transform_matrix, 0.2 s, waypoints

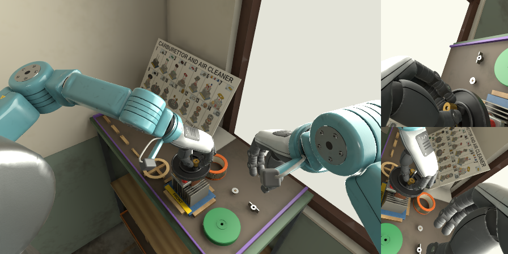R 478 -239 265, 0 0 -100, 76 65 0, 22, tips 15 28 125, 24 65 125, 7 66 126. L 522 -74 165, 21 12 -97, -64 77 -4, 11, tips 18 -35 124, 24 -60 124, 6 -61 125. Base. Camera 160 -263 620, 67 38 -64, 52 -85 4
right matrix: -0.655 0.756 -0.001 0.478 0.756 0.655 -0.002 -0.239 -0.001 -0.002 -1.000 0.265; gripper: 0.022; thumb: 0.015 0.028 0.125; index: 0.024 0.065 0.125; middle: 0.007 0.066 0.126
left matrix: -0.739 -0.640 0.211 0.522 -0.630 0.767 0.120 -0.074 -0.239 -0.044 -0.970 0.165; gripper: 0.011; thumb: 0.018 -0.035 0.124; index: 0.024 -0.060 0.124; middle: 0.006 -0.061 0.125
base: 0.000 0.000 0.000

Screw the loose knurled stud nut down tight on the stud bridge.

right matrix: -0.655 0.756 0.000 0.478 0.756 0.655 -0.002 -0.239 -0.001 -0.001 -1.000 0.265; gripper: 0.023
left matrix: -0.341 -0.932 0.127 0.522 -0.909 0.361 0.208 -0.075 -0.239 -0.044 -0.970 0.165; gripper: 0.012; thumb: 0.019 -0.034 0.124; middle: 0.006 -0.061 0.124
